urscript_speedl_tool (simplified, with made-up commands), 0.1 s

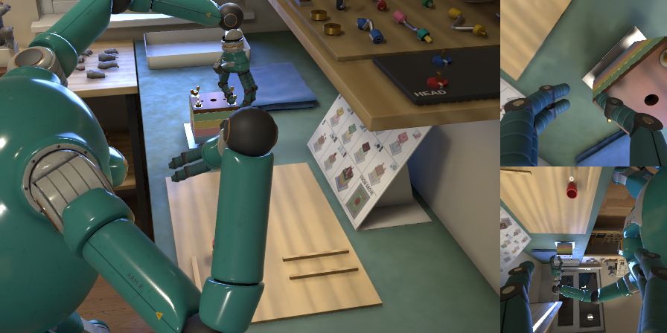R -58 545 911, -25 64 73, -95 1 -32, 126, tips 0 -75 146, 12 74 147, -12 74 147. L -36 730 1558, 8 99 -7, -78 10 62, 34, tips 0 25 145, 12 -26 147, -12 -26 147. Base. Camera 877, 0 52 86, 100 0 0

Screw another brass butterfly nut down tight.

right: speedl(in_tool([0.000, 0.000, 0.000, 0.00, 0.00, 0.00]), a=5)
right: rq_move(0)
right: set_thumb([0.000, 0.000, 0.000])
right: set_index([0.000, 0.000, 0.000])
right: set_middle([0.000, 0.000, 0.000])
left: speedl(in_tool([-0.059, 0.068, -0.007, 0.00, 0.00, 0.00]), a=5)
left: rq_move(185)
left: set_thumb([0.000, 0.000, 0.000])
left: set_index([0.000, 0.000, 0.000])
left: set_middle([0.000, 0.000, 0.000])
set_base([0.000, 0.000, 0.00])
